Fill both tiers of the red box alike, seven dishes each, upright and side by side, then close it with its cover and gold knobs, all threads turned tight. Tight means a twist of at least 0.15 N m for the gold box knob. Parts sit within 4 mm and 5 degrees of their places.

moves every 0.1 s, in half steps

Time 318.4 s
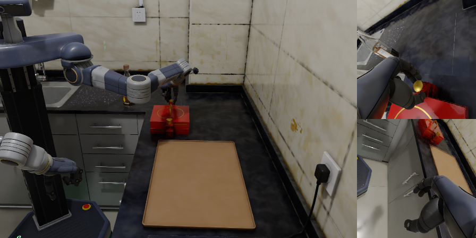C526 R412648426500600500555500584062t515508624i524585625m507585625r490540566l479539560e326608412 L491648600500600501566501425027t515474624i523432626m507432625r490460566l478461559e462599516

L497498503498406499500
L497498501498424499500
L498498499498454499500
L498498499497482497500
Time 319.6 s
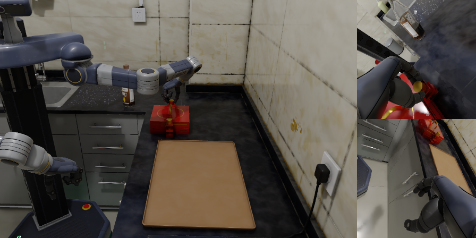C526 R412648426500600500555500584062t515508624i524585625m507585625r490540566l479539560e326607412 L492648600500600501596500471020t515472625i523437626m507436626r490460566l478461559e468597531

L498498499500532500500t500497499i500502499m500502499e494496468
L498498499498556499500t501491498i499504499m499504498r500500498l501500499
L496498499500582500500t501485496i499506498m499506497r500500497l501500497
L496498499500600500500t500484495i499508498m499507497e460512406
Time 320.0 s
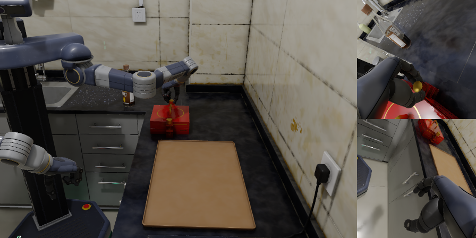C526 R412648426500600500555500584062t515508624i524585625m507585625r490540566l479539560e326608412 L492648600500600500577500436018t516471624i524438625m506437625r490460564l479461558e464599520

L496498499500606500500t500484495i499509497m500508497r500500497l501500497e456498411
L496498501501606498500t499485495r500500497e459482427
L496496501503596499500l500500498e470458445
L496496501502584501500r500500497l500500498e479436468
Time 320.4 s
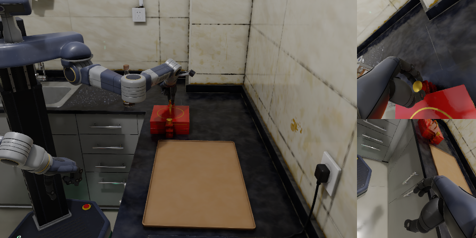C526 R412648426500600500555500584062t515508624i524585625m507585625r490540566l479539560e326607412 L492648600500600499511499401017t516470624i524439625m506438625r491460561l479461555e457594505

L496496501502578501500e488420492
L496498501501570498500r500499497l500499498
L494496500501564498500
L493498502500562500500e505438529
